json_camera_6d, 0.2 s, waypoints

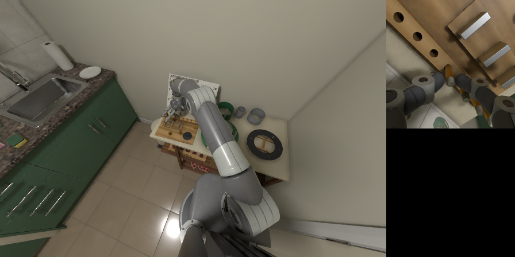R -118 -119 1053, -6 57 82, -86 38 -33, 14, tips 0 -21 176, 30 124 157, 0 16 178, -30 125 157. Base. Camera 1709, 0 -54 -84
{"arm": {"position": [-0.118, -0.119, 1.053], "rotation": [0.501, 0.730, -0.464, -0.863, 0.383, -0.328], "gripper": 0.014, "thumb": [0.000, -0.021, 0.176], "index": [0.030, 0.124, 0.157], "middle": [0.000, 0.016, 0.178], "ring": [-0.030, 0.125, 0.157]}, "base": [0.000, 0.000, 0.000]}

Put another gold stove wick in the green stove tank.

{"arm": {"position": [-0.118, -0.119, 1.053], "rotation": [0.501, 0.731, -0.464, -0.864, 0.383, -0.328], "gripper": 0.006, "thumb": [0.000, -0.017, 0.176], "index": [0.030, 0.125, 0.157], "middle": [0.000, 0.011, 0.178], "ring": [-0.030, 0.125, 0.157]}, "base": [0.000, 0.000, 0.000]}
